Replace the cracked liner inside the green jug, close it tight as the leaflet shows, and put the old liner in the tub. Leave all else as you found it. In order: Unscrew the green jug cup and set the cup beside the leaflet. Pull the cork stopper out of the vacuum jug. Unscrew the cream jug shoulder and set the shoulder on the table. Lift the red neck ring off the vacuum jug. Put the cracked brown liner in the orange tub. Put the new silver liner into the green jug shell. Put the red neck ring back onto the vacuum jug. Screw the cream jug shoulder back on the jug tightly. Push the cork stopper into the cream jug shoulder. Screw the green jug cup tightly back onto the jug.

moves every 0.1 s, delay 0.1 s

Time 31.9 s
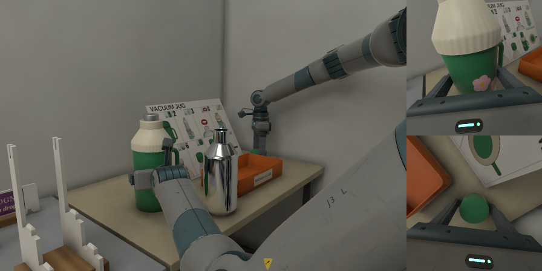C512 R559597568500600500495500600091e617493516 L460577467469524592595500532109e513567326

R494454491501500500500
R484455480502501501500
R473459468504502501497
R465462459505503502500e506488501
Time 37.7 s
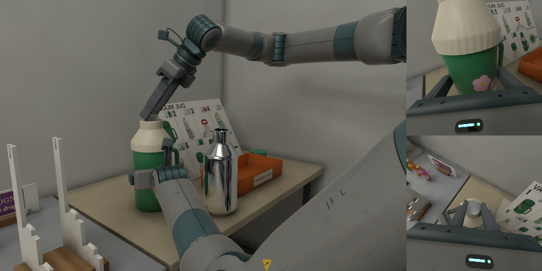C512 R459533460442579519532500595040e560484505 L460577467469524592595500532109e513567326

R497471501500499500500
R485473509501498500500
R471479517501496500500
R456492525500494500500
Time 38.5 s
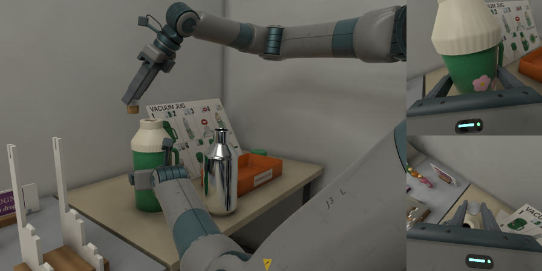C512 R443525469442580513523500597040e556480502 L460577467469524592595500532109e513567326

R456549525501487502500e482527488
R461555522501487502500e482529487
R465559520501487502500
R470562517500488501500
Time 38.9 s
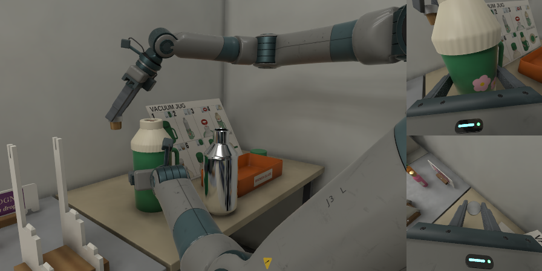C512 R428539477440580505509500600040e550487499 L460577467469524592595500532109e513567326

R474565514500488501500
R478567512501489501500
R480568510501489501500
R484565508501491501500
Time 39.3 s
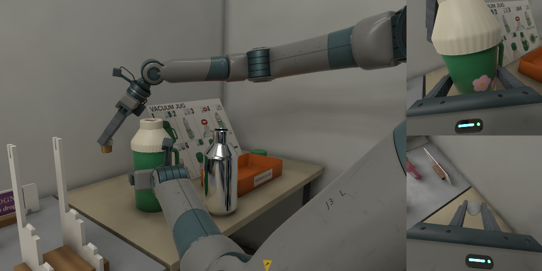C512 R419559483440580497496501600040e544498493 L460577467469524592595500532109e513567326

R488559507501493501500
R493546504e483526477
R496532502501497500500
R499517500
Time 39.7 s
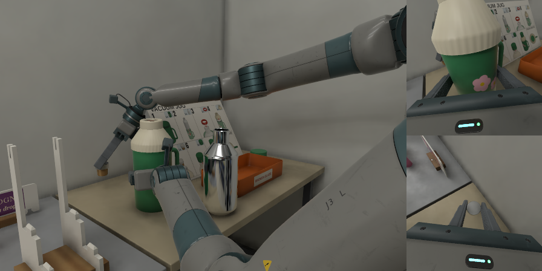C512 R414579485440579492487500599040e539510485 L460577467469524592595500532109e513567326

hold
R501502499500500500500
hold
R501499498
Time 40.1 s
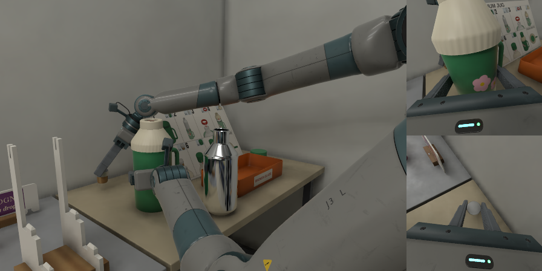C512 R413583486440579491485500599040e537512483 L460577467469524592595500532109e513567326

hold
R501500498
R502505498
R502511498
R502514498
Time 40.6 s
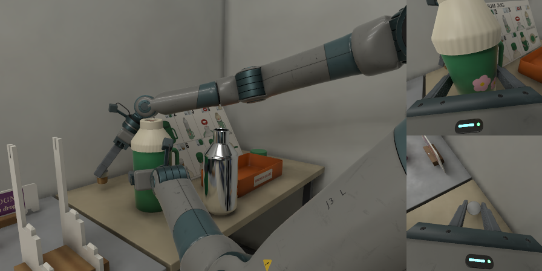C512 R413584486440579491485500599040e537512483 L460577467469524592595500532109e513567326

R502513499
R502512499
R502510498
R501506498
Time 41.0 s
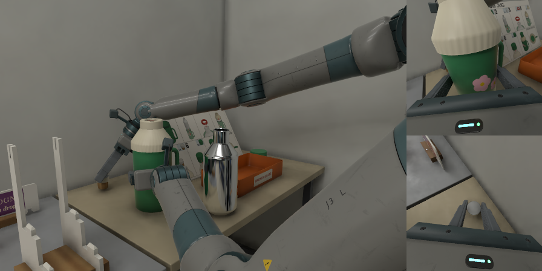C512 R413589486440579491485500599040e537515481 L460577467469524592595500532109e513567326

hold
hold
hold
R501499498500500500520
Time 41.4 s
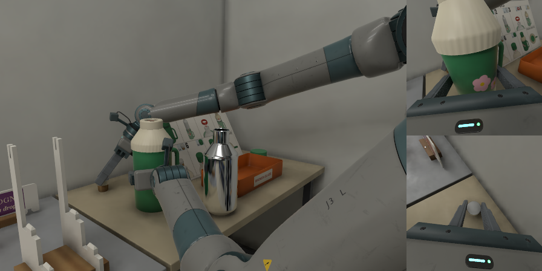C512 R413590486440579491485500599040e536516480 L460577467469524592595500532109e513567326

hold
hold
R502498499
R502496499
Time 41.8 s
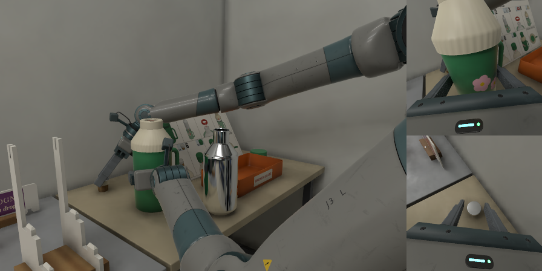C512 R413591486440579491485500599060e536516480 L460577467469524592595500532109e513567326

R502486499500501500500
R502473499498503499507
R504456499494512496500
R507443498489521492508e497462511
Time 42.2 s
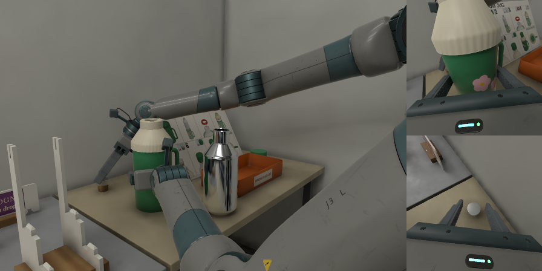C512 R413586486440580491487501599067e537514482 L460577467469524592595500532109e513567326

R512434496484532488500
R516431495481540485510
R521432494480546484500
R524435492479550484508
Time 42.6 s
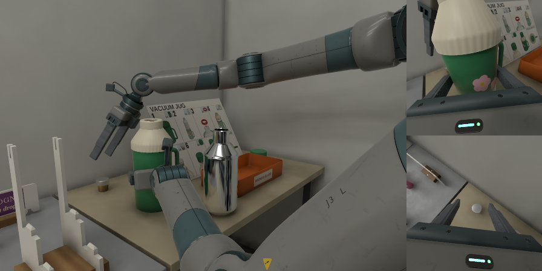C512 R417567485448585496522518596085e537501486 L460577467469524592595500532109e513567326

R527439490480552484500e488458495
R529442488481553484509e489459493 Le498498501
R532445485482554485500
R535448482484555485509
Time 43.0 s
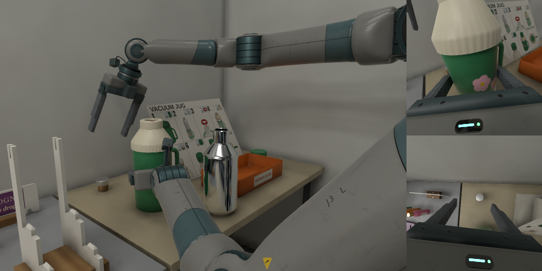C512 R425548482463593502573528563102e535488487 L460577467469524592595500532109e513567326

R539451479485556485500
R544455475486556485509e497472495
R550463470488556486500e502477500
R556471464490554486506e506483504
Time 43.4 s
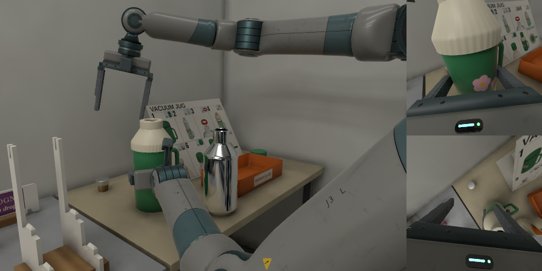C512 R437533476480598504598520505120e534478486 L460577467469524592595500532109e513567326

R559484460492550487500e508490507
R558494459493545488500
R550502465495535490500
R539504472496525492500
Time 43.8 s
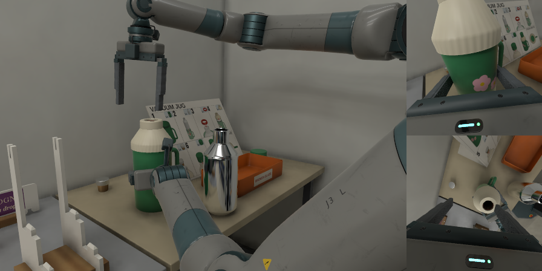C512 R454528465494600502587506452126e538473489 L460577467469524592595500532109e513567326

R525504481
hold
hold
hold
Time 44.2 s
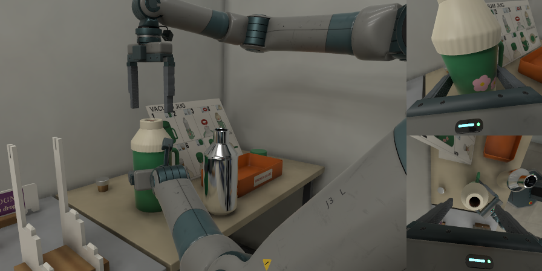C512 R462529459499600500578501438126e541474491 L460577467469524592595500532109e513567326

hold
R501499498500500500500
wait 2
R501510499
R500523499
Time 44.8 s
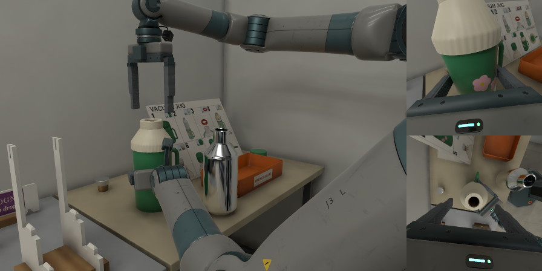C512 R462529459500600500578500438126e541474491 L460577467469524592595500532109e513567326

R500538499500501500500
R500546498
R500548498e499523500
R500546498
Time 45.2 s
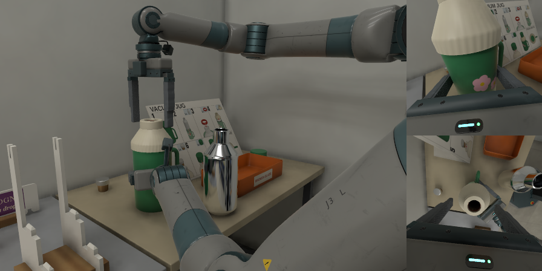C512 R462541459500600500578500437126e541479492 L460577467469524592595500532109e513567326

R501537499
R501527499
R501515499
R501507498
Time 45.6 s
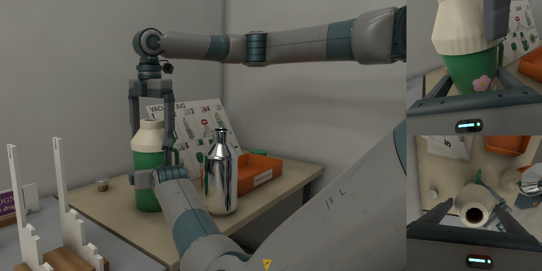C512 R462553459500600500578500437126e541485492 L460577467469524592595500532109e513567326

hold
hold
R500499499501500500460
R501499499501500500460
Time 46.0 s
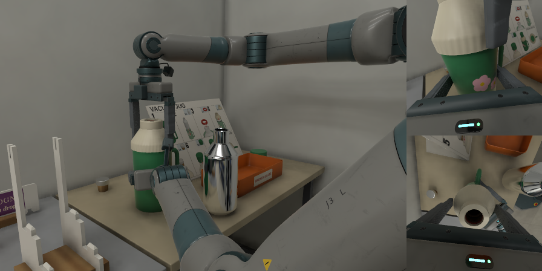C512 R462554459500600500578500437125e541486492 L460577467469524592595500532109e513567326

R501499499500500500460
R501499499500500500490
R501499499500500500490
R501499499500500500490
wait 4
R501499499500496500500
R501499499500490500500
R501499499500480500500
